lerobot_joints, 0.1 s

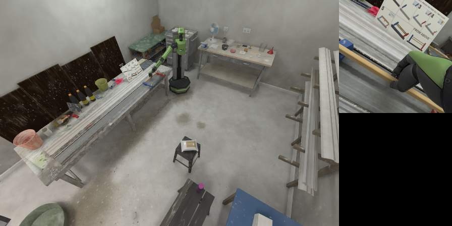R joints 37 48 46 -96 100, 415 -684 780, 7 -6 -100, -68 -73 -1, 7, tips 15 34 125, 21 56 125, 5 56 125, -12 56 122. Torso joints 600. Base. Camera 2713 -755 2388, -63 11 -76, 21 98 -4
{"j1.pos": 36.7, "j2.pos": 48.5, "j3.pos": 46.3, "j4.pos": -96.0, "j5.pos": 100.4, "grip.pos": 7, "thumb_x.pos": 14.9, "thumb_y.pos": 34.2, "thumb_z.pos": 124.6, "index_x.pos": 21.4, "index_y.pos": 56.1, "index_z.pos": 125.1, "middle_x.pos": 4.6, "middle_y.pos": 56.0, "middle_z.pos": 125.3, "ring_x.pos": -12.0, "ring_y.pos": 55.7, "ring_z.pos": 122.1, "t1.pos": 599.6, "forward.pos": 0.0, "left.pos": 0.0, "turn_left.pos": 0.0}

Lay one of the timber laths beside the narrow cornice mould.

{"j1.pos": 41.8, "j2.pos": 48.4, "j3.pos": 38.6, "j4.pos": -94.1, "j5.pos": 96.3, "grip.pos": 0, "thumb_x.pos": 14.7, "thumb_y.pos": 52.3, "thumb_z.pos": 118.5, "index_x.pos": 20.4, "index_y.pos": 45.0, "index_z.pos": 120.6, "middle_x.pos": 4.1, "middle_y.pos": 51.1, "middle_z.pos": 123.4, "ring_x.pos": -12.4, "ring_y.pos": 54.2, "ring_z.pos": 121.1, "t1.pos": 599.5, "forward.pos": 0.0, "left.pos": 0.0, "turn_left.pos": 0.0}
